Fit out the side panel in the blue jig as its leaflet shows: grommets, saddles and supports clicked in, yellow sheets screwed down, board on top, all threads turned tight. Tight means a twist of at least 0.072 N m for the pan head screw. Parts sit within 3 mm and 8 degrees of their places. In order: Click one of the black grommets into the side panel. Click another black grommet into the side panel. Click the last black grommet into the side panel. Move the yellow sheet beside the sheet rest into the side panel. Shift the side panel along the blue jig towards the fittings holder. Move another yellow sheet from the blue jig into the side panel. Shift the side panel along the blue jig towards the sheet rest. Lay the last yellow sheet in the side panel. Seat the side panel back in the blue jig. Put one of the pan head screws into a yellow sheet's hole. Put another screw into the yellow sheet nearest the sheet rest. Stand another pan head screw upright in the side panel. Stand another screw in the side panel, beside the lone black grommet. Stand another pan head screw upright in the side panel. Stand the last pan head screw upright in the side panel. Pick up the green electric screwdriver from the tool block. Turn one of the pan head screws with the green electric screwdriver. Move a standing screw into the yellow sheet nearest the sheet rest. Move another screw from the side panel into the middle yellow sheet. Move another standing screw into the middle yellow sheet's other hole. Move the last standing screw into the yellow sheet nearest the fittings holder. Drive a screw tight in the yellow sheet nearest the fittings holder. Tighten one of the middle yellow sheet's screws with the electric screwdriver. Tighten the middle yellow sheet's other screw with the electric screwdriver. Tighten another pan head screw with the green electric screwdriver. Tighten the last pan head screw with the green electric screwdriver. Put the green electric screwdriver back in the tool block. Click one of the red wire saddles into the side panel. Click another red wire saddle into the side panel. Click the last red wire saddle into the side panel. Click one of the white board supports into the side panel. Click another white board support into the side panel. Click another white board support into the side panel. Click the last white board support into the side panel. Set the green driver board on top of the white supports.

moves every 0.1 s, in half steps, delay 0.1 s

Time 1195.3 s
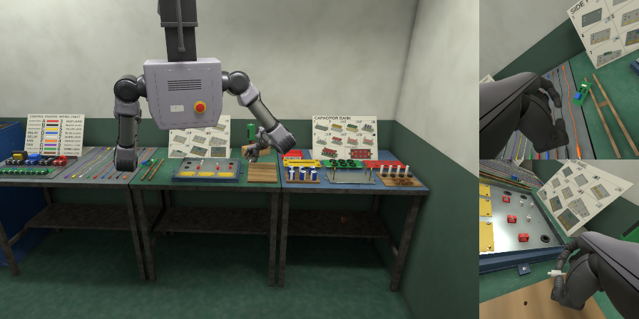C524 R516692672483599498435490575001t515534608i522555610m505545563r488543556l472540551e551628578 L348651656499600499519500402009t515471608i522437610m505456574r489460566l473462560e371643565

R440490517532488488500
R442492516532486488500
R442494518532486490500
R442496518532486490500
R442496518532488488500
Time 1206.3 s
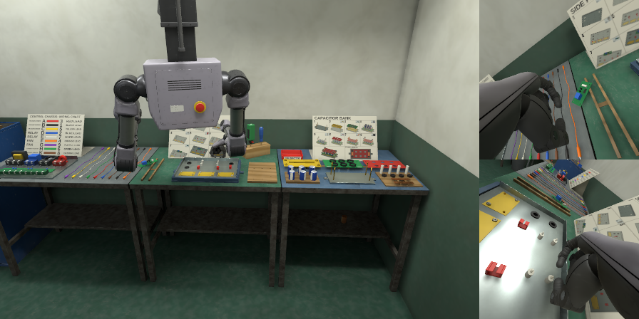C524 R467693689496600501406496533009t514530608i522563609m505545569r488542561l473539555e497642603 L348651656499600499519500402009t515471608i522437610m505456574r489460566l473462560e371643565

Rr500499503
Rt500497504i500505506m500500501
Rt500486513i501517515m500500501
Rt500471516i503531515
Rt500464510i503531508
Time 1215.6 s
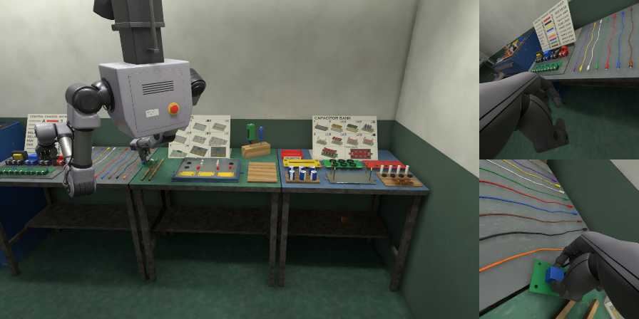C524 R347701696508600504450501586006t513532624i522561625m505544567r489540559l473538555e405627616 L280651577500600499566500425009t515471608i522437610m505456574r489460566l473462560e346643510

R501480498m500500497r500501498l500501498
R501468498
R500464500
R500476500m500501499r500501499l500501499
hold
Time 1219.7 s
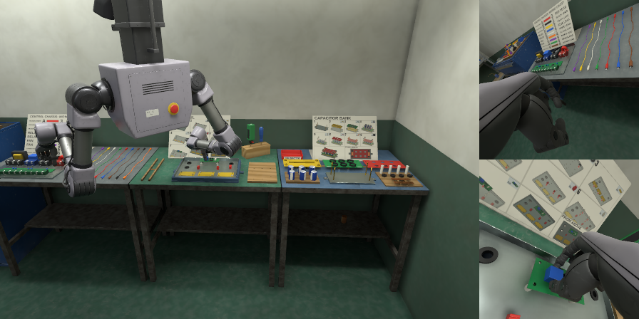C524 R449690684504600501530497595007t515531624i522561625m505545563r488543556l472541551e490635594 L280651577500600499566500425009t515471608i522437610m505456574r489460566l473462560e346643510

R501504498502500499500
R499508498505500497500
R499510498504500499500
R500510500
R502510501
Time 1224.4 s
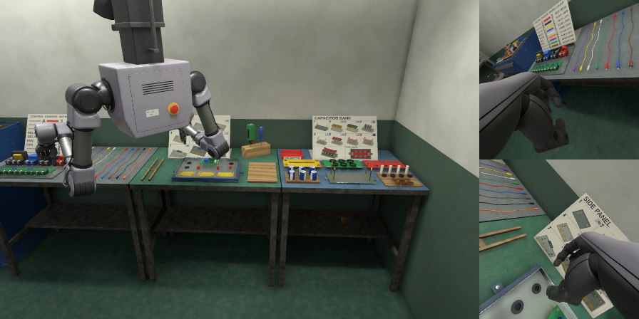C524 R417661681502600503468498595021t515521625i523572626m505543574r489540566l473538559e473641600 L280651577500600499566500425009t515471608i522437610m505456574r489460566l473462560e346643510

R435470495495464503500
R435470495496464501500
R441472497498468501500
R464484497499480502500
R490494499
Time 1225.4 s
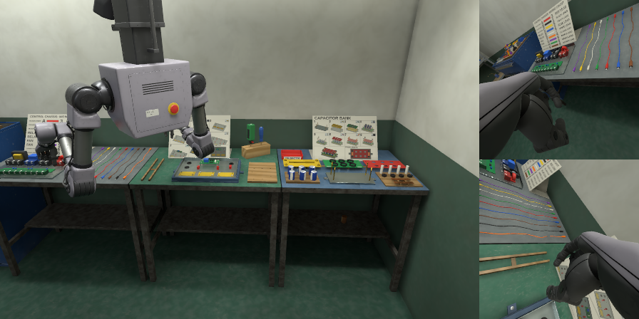C524 R396651679500600500434500575021t515521625i523572626m505543574r489540566l473538559e455643606 L280651577500600499566500425009t515471608i522437610m505456574r489460566l473462560e346643510

hold
hold
hold
hold
hold
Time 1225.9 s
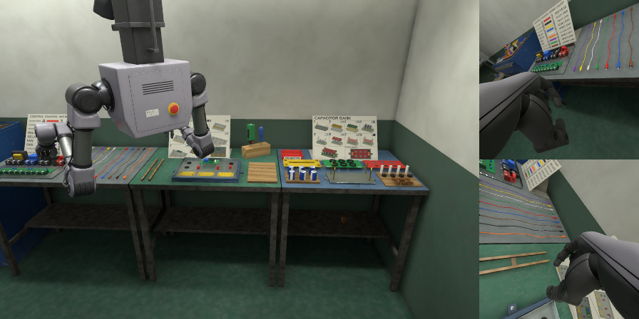C524 R396651679500600500434500575021t515521625i523572626m505543574r489540566l473538559e455643606 L280651577500600499566500425009t515471608i522437610m505456574r489460566l473462560e346643510

hold
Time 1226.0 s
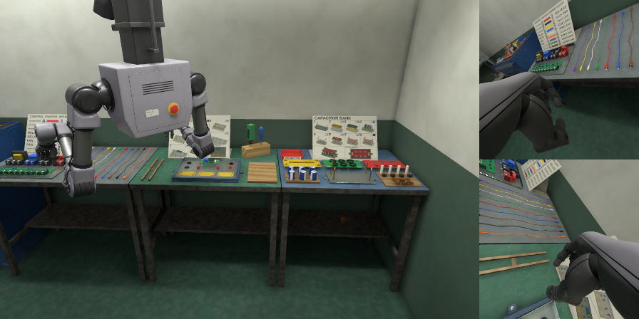C524 R396651679500600500434500575021t515521625i523572626m505543574r489540566l473538559e455643606 L280651577500600499566500425009t515471608i522437610m505456574r489460566l473462560e346643510

hold
hold
hold
hold
hold
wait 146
done
